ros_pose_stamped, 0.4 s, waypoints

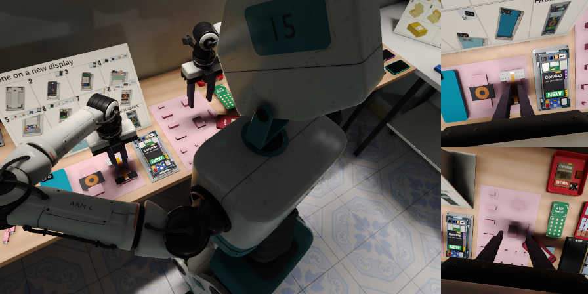R 421 -151 926, 0 0 -100, -21 -98 0, 62. L 416 187 856, 0 0 -100, -21 -98 0, 18. Base. Camera -91 364 1665, 35 -47 -81, -69 -71 12
right_pose: {position: {x: 0.4208, y: -0.1507, z: 0.9259}, orientation: {x: 0.994, y: -0.105, z: 0.001, w: 0.000}}
right_gripper: {position: 0.0624}
left_pose: {position: {x: 0.4162, y: 0.1875, z: 0.8556}, orientation: {x: 0.995, y: -0.103, z: -0.002, w: 0.001}}
left_gripper: {position: 0.0183}
base: {forward: 0.0000, left: 0.0000, turn_left: 0.000}

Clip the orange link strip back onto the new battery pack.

right_pose: {position: {x: 0.4208, y: -0.1505, z: 0.9259}, orientation: {x: 0.995, y: -0.104, z: 0.001, w: -0.003}}
left_pose: {position: {x: 0.4166, y: 0.1877, z: 0.8437}, orientation: {x: 0.995, y: -0.103, z: -0.002, w: 0.001}}
